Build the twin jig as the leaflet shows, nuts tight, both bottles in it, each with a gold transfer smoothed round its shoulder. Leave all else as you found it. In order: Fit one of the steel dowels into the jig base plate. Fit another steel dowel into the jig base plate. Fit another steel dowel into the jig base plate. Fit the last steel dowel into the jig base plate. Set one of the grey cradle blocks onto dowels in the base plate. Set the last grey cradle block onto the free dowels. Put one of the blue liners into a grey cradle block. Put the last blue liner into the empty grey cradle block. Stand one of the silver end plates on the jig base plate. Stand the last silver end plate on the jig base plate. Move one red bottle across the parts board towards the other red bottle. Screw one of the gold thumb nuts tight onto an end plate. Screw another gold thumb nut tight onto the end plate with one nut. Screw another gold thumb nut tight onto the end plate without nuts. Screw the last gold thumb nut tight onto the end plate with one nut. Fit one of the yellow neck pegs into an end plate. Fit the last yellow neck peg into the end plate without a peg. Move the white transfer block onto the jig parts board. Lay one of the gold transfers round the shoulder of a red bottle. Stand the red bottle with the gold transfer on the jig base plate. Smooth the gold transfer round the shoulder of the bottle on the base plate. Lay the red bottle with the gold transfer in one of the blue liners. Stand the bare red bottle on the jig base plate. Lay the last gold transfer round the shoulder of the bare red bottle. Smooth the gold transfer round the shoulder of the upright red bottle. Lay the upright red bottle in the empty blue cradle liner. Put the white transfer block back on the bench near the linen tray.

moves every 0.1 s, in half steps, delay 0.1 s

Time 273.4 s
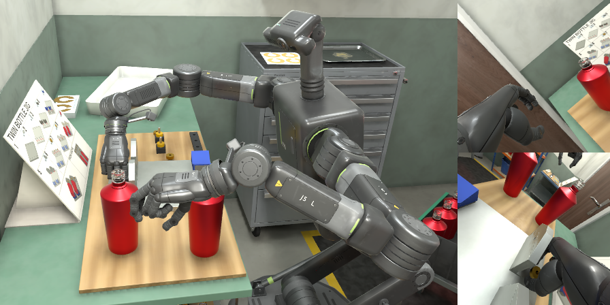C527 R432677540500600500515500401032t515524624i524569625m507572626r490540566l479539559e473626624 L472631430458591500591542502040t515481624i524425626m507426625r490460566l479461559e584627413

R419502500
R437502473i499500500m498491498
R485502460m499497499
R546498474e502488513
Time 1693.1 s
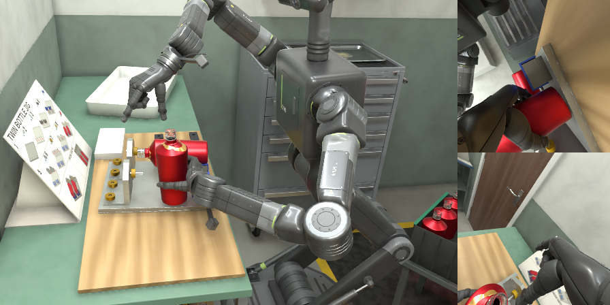C527 R450619521485598487425480437072t516488623i516605624m506544574r490541566l478539559e487562621 L469667529416528546451496413067t515500624i520417626m504417625r487417621l472412609e559643443

R479496492
hold
R501498503
hold
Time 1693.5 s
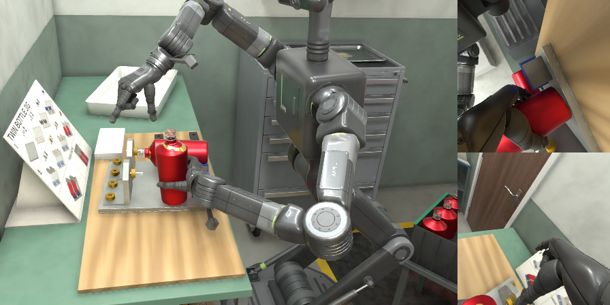C527 R446618519485598486425480436072t516488623i516605624m506544574r490541566l478539559e486564619 L469667529416528546451496413067t515500624i520417626m504417625r487417621l472412609e559643443

hold
hold
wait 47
R492506521500492500500e496504522
R485516541499484502500e489514547
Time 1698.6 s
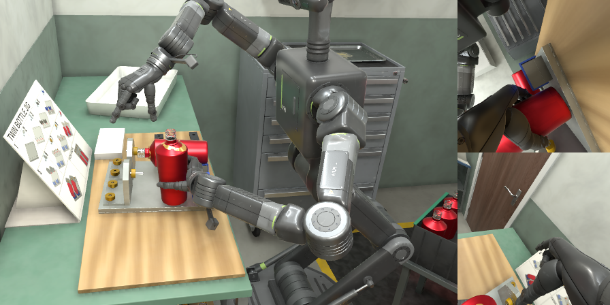C527 R446619521485598486427480435072t516488623i516605624m506544574r490541566l478539559e486564621 L469667529416528546451496413067t515500624i520417626m504417625r487417621l472412609e559643443

R476524561497478501500e483528570
R471528573497474501500e481540580
R470530576497472501500e482552585
R471530575497470501500e486556580
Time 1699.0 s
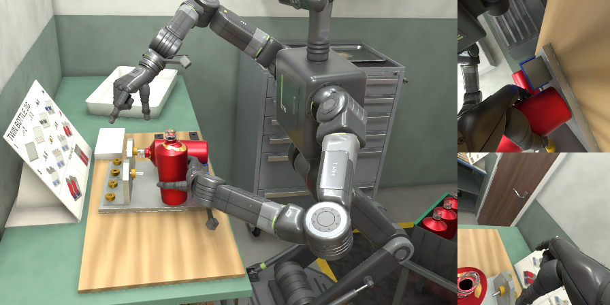C527 R440625534487598482440478423072t516488623i516605624m506544574r490541566l478539559e482572637 L469667529416528546451496413067t515500624i520417626m504418625r487417621l472412609e559643443

R469532574498470499500e489564577
R469534574497472501500e492568569
R471536575499472502500e495572562
R471536573499472502500
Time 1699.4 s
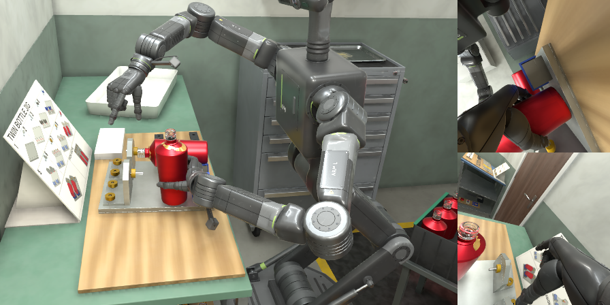C527 R434632549491597478457476413072t516488623i516605624m506544574r490541566l478539559e480586652 L469667529416528546451496413067t515500624i520417626m504417625r487417621l472412609e559643443

R470542570497472501500
R474546567497472501500
R474548565499474502500
R476544561499476502500
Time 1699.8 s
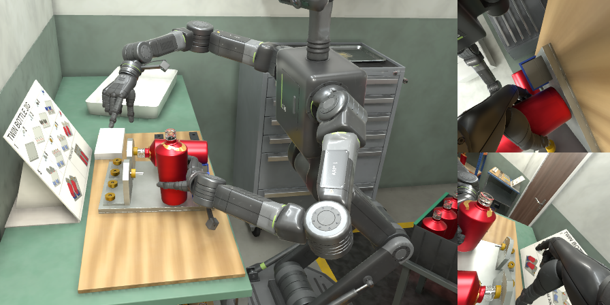C527 R428642563495597475475475407072t516488623i516605624m506544574r490541566l478539559e480602660 L469667529416528546451496413067t515500624i520417626m504418625r487417621l472412609e559643443

R480538550499480502500
R484528537499484502500
R492514521e499508502
hold
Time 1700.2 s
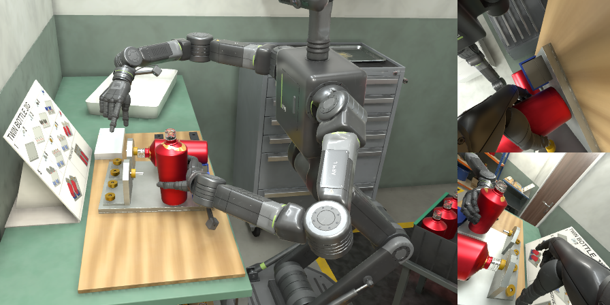C527 R424649572497597474486474405072t516488623i516605624m506544574r490541566l478539559e481609662 L469667529416528545451496413067t514500624i520417626m504418625r487417621l472412609e559643443

hold
hold
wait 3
R501498498
hold
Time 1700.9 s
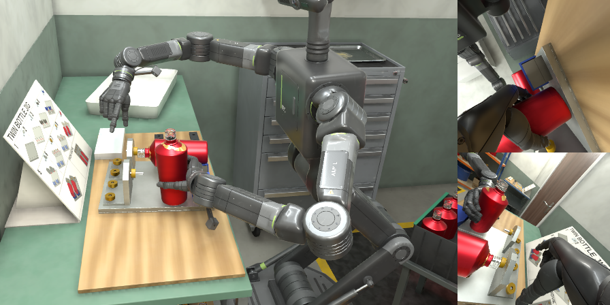C527 R424648572497597474486474404072t516488623i516605624m506544574r490541566l478539559e481608662 L469667529416528546451496413067t515500624i520417626m504418625r487417621l472412609e559643443

Li501534492r501510499l502509502
hold
hold
L502486501e496484494
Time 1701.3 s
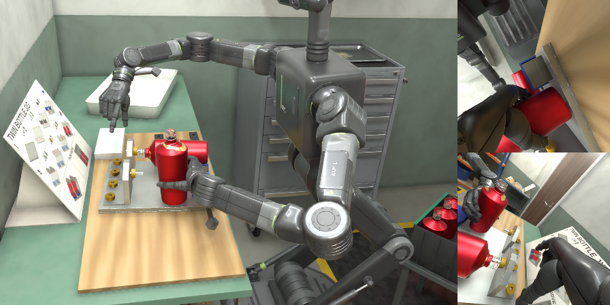C527 R424648571497597474486474404072t516488623i516605624m506544574r490541566l478539559e481608662 L469667529416528546451496413067t515500624i522417626m504417625r487417621l473411609e559643443

L502468501
L502452501
L502446501
L504440501
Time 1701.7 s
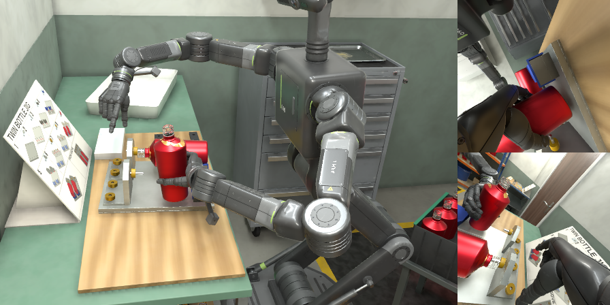C527 R424649571497597474486474404072t516488623i516605624m506544574r490541566l478539559e481608662 L469661529416530546451496413067t517500624i523417626m505418625r488418622l473413609e558639441

L503442499
L503450499
L502458501e494478494
L501472503e495484496
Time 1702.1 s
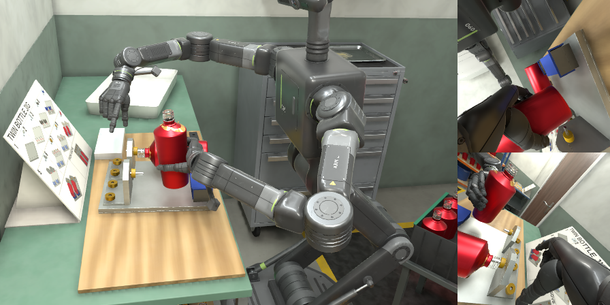C527 R424648571497597474486474404072t516488623i516605624m506544574r490541566l478539559e481608662 L469651529416530546451496413067t517500624i523417626m505418625r488418622l473413609e557634440

Le498494499
hold
hold
hold
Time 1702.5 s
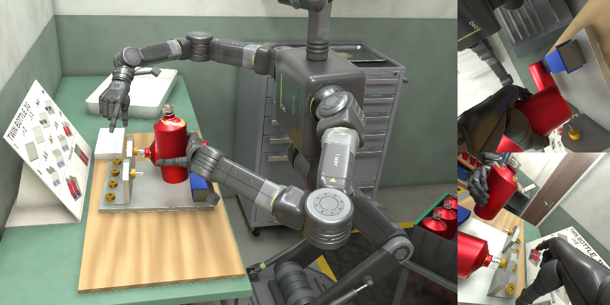C527 R424648571497597474486474404072t516488623i516605624m506544574r490541566l478539559e481608662 L469649529416529546451496413067t517500624i523417626m505418625r488418622l473413609e557633440

hold
L503496499
hold
hold
hold
hold
hold
L502496501
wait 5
Lt496438483r501510498l501508502
hold
hold
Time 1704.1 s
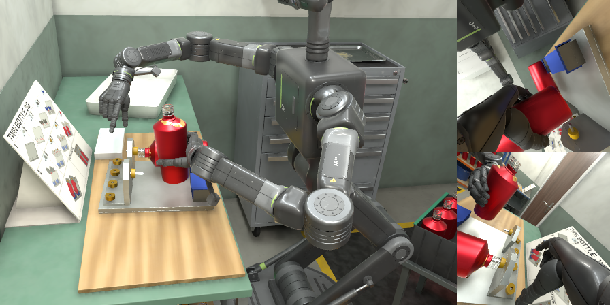C527 R424649571497597474486474404072t516488623i516605624m506544574r490541566l478539559e481608662 L469649529416529546451496413067t517500624i523417626m505418625r488417621l473412609e557633440

hold
hold
hold
hold
hold
hold
Ll502510502
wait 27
Lt495438483i498534492r501510499l502509502
hold
hold
hold
hold
hold
hold
hold
hold
hold
hold
hold
hold
hold
hold
hold
hold
hold
hold
hold
hold
hold
hold
L506496502498498495500
L508496503496496488500
L511494506496492482500
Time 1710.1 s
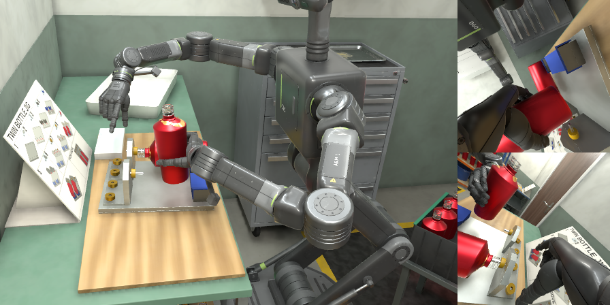C527 R424649571497597474486474404072t516488623i516605624m506544574r490541566l478539559e481608662 L469649529416532545452497412067t517500624i522417626m505418625r489417622l474411609e557632439

L512494507494490476500
L514496507492490474500
L514496507492490474500
L514496507493490472500
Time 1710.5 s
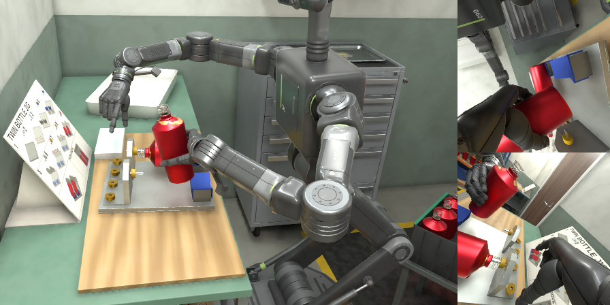C527 R424649571497597474486474404072t516488623i516605624m506544574r490541566l478539559e481608662 L471650530420548537458501409067t517500624i522417626m505418625r489417622l474411609e554626438

L514494507493490472500e478472501
L514496507492490474500e478472503
L512496507494490475500e477476504
L512494509494490475500
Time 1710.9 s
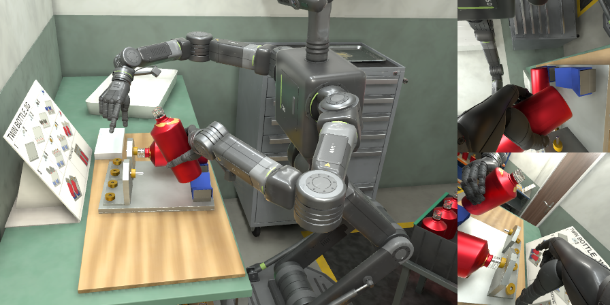C527 R424649571497597474486474404072t516488623i516605624m506544574r490541566l478539559e481608662 L474651531429564529465504406067t517500624i522417626m505418625r489417622l474411609e550621439

L514496507492492474500
L514496507492492474500
L512496507492490474500
L510496508492490474500
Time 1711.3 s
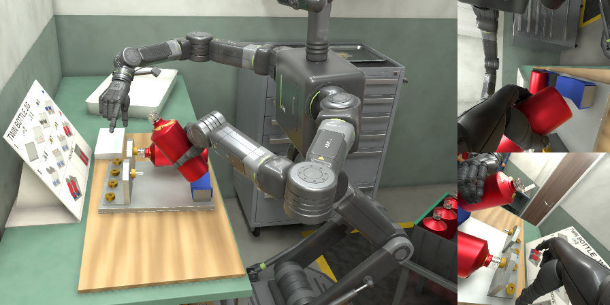C527 R424649571497597474486474404072t516488623i516605624m506544574r490541566l478539559e481608662 L477652532442578521472505404067t517500624i522417626m505418625r489417622l474411609e544617440

L512496509494490475500
L512498507494490475500
L512496507492490474500
L512496507492490474500
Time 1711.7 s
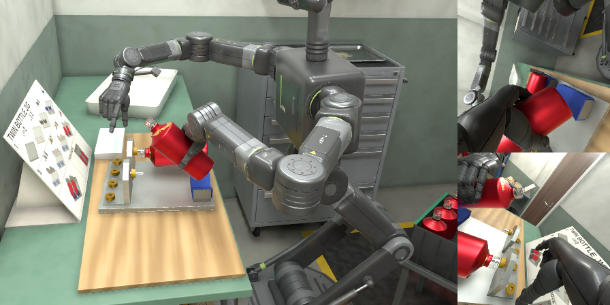C527 R424649571497597474486474404072t516488623i516605624m506544574r490541566l478539559e481608662 L479652533457589513481505402067t517500624i522417626m505418625r489417622l474411609e539615443

L512498509492490474500
L510502508494490475500
L510504508494490475500e476486515
L511506506492490474500
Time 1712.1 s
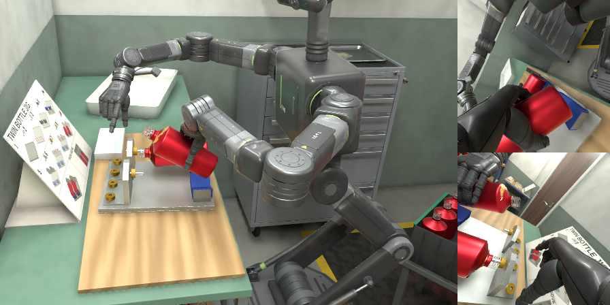C527 R424649571497597474486474404072t516488623i516605624m506544574r490541566l478539559e481608662 L482654534475597506489504401067t516500624i522417626m505418625r489417622l473411609e533613446

L511508506492490476500
L511510506494490476500
L511510506494490475500
L512512507492490474500
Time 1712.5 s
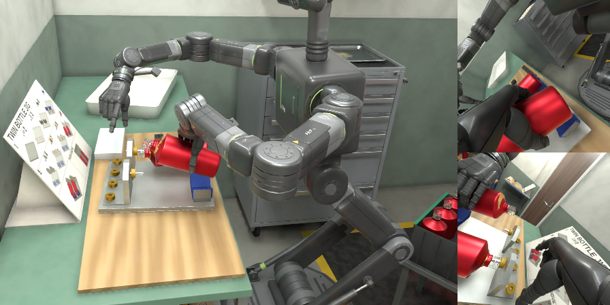C527 R424649571497597474486474404072t516488623i516605624m506544574r490541566l478539559e481608662 L484657535493600500497500400067t516500624i522417626m505418625r489417622l473411609e528612449

L510512508492490474500
L510510508494490476500t495437483i498534492m501520495r500510498l504510502
L509510505493492478500
L508506503494494481500
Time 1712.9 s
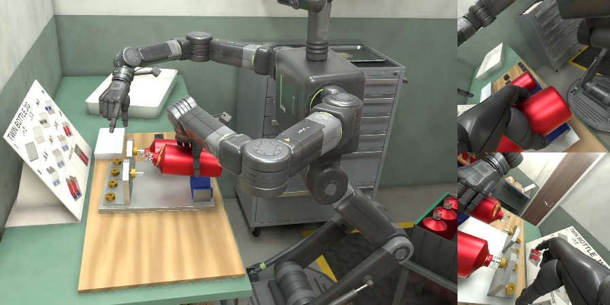C527 R424649571497597474486474404072t516488623i516605624m506544574r490541566l478539559e481608662 L487661537513599495504495400067t516500624i521417626m505417626r489417622l474411609e524613453

L508502503496496488500
L506500502
L504496501500498500500
L502494501
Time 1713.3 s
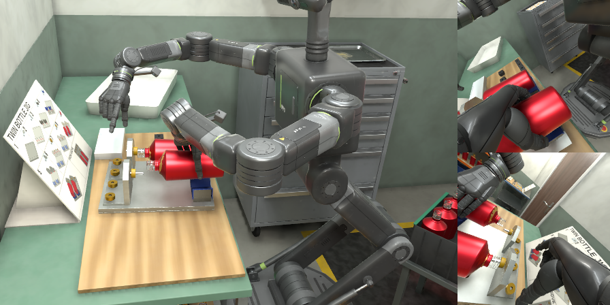C527 R424649571497597474486474404072t516488623i516605624m506544574r490541566l478539559e481608662 L488662537521598493506492400067t515500624i521417626m505417626r488417622l474410609e523613454

Ll502511502
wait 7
Lt498438483l501510502
hold
hold
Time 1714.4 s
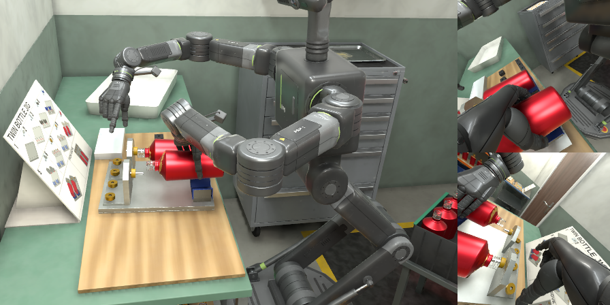C527 R424649571497597474486474404072t516488623i516605624m506544574r490541566l478539559e481608662 L488662537521598494506492400067t515499624i521417626m505417626r488417622l474412609e523613454

hold
hold
hold
hold
hold
hold
hold
Lt499438484m500521495l500509502
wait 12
Lt500438483m500521494
hold
hold
hold
hold
hold
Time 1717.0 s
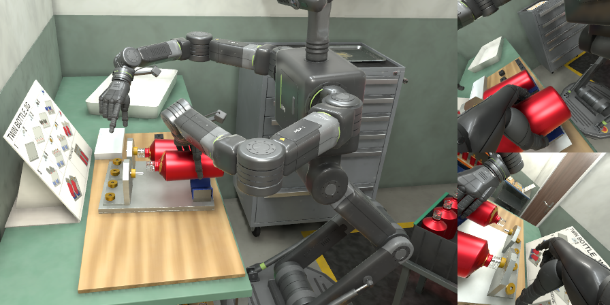C527 R424649571497597474486474404072t516488623i516605624m506544574r490541566l478539559e481608662 L488662537521598494506492400067t515499624i521417626m504417626r488417622l472412609e523613454

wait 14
L500496500
L498506499
L497516501e497504503
L497520501e496506505
L496516501e496506505
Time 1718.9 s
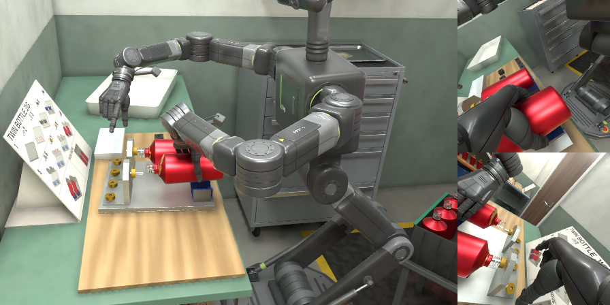C527 R424649571497597474486474404072t516488623i516605624m506544574r490541566l478539559e481608662 L487666537521597494506492400067t515499624i521417626m504417626r488417622l472412609e522614454

L498508499e497504503
Le497502501
hold
hold
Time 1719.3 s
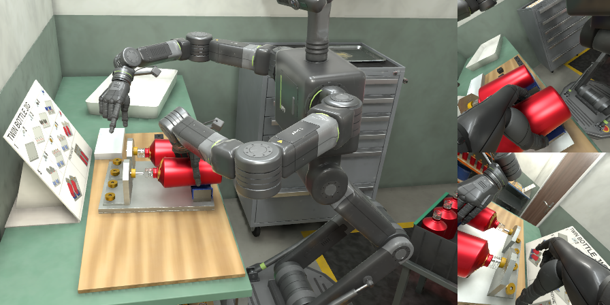C527 R424649571497597474486474404072t516488623i516605624m506544574r490541566l478539559e481608662 L487668537521597494506492400067t515499624i521417626m504417626r488417622l472412609e522615455

hold
L502494501
L502494501500500500500
hold
hold
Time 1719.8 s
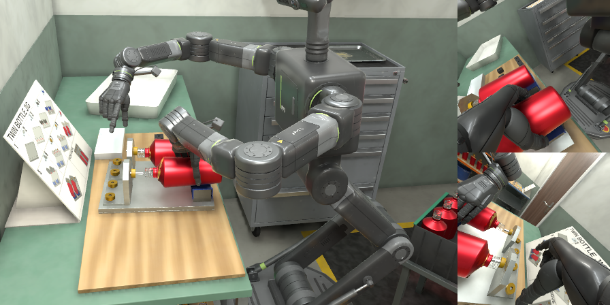C527 R424649571497597474486474404072t516488623i516605624m506544574r490541566l478539559e481608662 L487667537522597494506492400067t515499624i521417626m504417626r487417621l472412609e522615455

hold
hold
hold
Lm501521494r500510498l502509502
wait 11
Lt498438483l503509502
hold
hold
hold
hold
hold
hold
hold
hold
hold
hold
L494494500
L485494499500500500500
L479494499
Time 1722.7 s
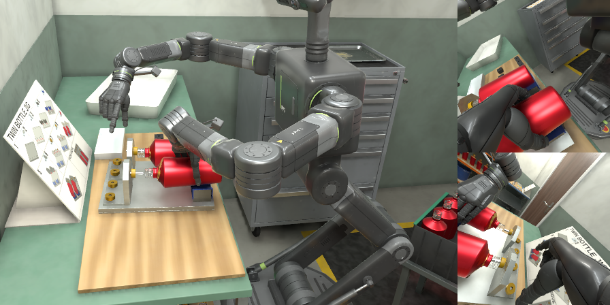C527 R424649571497597474486474404072t516488623i516605624m506544574r490541566l478539559e481608662 L486667537522597494506492400067t515499624i521417626m504417626r487417621l472411609e521616455

L479494499
L484494498
L488494498
L492494499
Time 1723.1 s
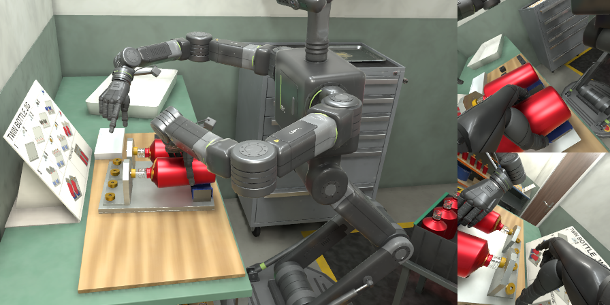C527 R424649571497597474486474404072t516488623i516605624m506544574r490541566l478539559e481608662 L482667537523597494506492400067t515499624i521417626m504417626r487417621l472411609e520616457

L496494501
hold
hold
hold
